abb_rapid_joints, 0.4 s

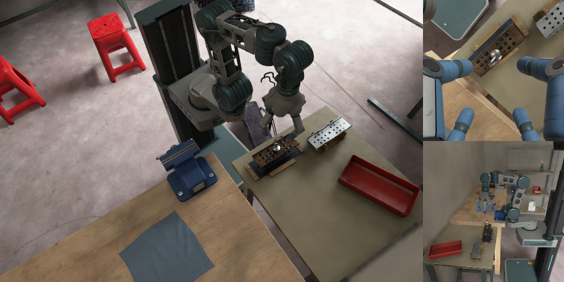R joints -8 4 -20 111 0 90 6, 451 40 1132, -1 0 -100, 100 -4 -1, 86, tips 0 -50 158, 55 0 158, 0 55 158, -55 0 158. Torso joints 589. Base. Camera 777 -376 1874, -47 24 -85, 58 81 -10
MoveAbsJ [-8.2,4.1,-20.4,110.7,0.0,90.0,6.5], vmax, fine, tool0;
g_MoveTo 86.4;
Set_thumb [0.0,-50.4,157.7];
Set_index [55.0,0.0,157.8];
Set_middle [0.0,55.0,157.8];
Set_ring [-55.0,0.0,157.8];
Set_torso [589.4];
Set_base [0.0,0.0,0.0];

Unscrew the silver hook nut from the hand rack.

MoveAbsJ [-16.0,14.5,-20.5,120.4,-0.5,80.3,40.7], vmax, fine, tool0;
g_MoveTo 50.0;
Set_thumb [0.0,-29.9,157.7];
Set_index [35.1,0.0,157.8];
Set_middle [0.0,35.1,157.8];
Set_ring [-35.1,0.0,157.8];
